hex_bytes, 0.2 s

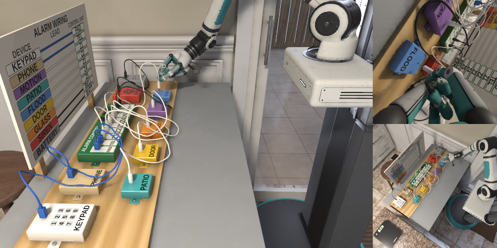R -112 438 1156, -75 53 -39, -65 -68 33, 17, tips 0 32 88, 5 -4 143, -6 -10 125, -5 4 143, 18 4 103. Base. Camera 1377, -1 49 87, 100 1 0

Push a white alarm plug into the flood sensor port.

7DC7E782A800800800DD1800800800800800800800800800800800800800800800800800800
